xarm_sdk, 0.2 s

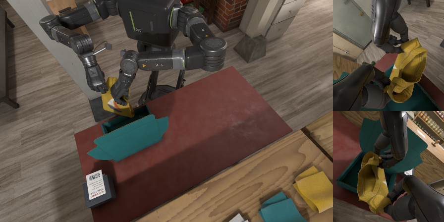R 442 -48 262, -8 -7 -99, 75 66 -10, 1, tips 10 40 124, 17 55 125, 4 57 126, -12 44 119, -27 50 109. L 457 78 261, -6 15 -99, -69 71 15, 1, tips 16 -43 124, 21 -60 125, 4 -59 126, -12 -53 121, -28 -55 110. Base. Camera 773 465 932, -42 -23 -88, -40 92 -5
right.set_servo_cartesian([442.2, -47.7, 261.8, -174.1, -0.1, 131.3])
right.set_gripper_position(10)
right.move_thumb(10.1, 39.7, 124.3)
right.move_index(17.0, 54.9, 125.4)
right.move_middle(4.4, 56.8, 126.2)
right.move_ring(-11.5, 44.1, 119.4)
right.move_little(-27.4, 49.7, 109.3)
left.set_servo_cartesian([456.5, 77.7, 261.3, 171.5, 3.4, -136.4])
left.set_gripper_position(10)
left.move_thumb(16.2, -43.5, 123.9)
left.move_index(21.5, -60.3, 125.4)
left.move_middle(4.4, -58.8, 125.9)
left.move_ring(-12.4, -52.9, 121.5)
left.move_little(-28.0, -54.5, 109.5)
base.move(0.0, 0.0, 0.0)

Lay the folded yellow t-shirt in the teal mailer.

right.set_servo_cartesian([457.3, -35.7, 261.2, -176.2, -0.2, 125.5])
right.set_gripper_position(0)
right.move_thumb(20.1, 75.4, 105.2)
right.move_index(19.8, 35.9, 117.4)
right.move_middle(4.8, 43.9, 120.0)
right.move_ring(-11.5, 43.9, 119.2)
right.move_little(-27.3, 49.6, 109.3)
left.set_servo_cartesian([483.3, 87.9, 261.3, 171.2, 6.4, -141.4])
left.set_gripper_position(0)
left.move_thumb(19.7, -75.8, 106.1)
left.move_index(20.4, -41.1, 117.2)
left.move_middle(4.5, -47.8, 120.2)
left.move_ring(-12.0, -53.0, 121.4)
left.move_little(-27.9, -54.6, 109.5)
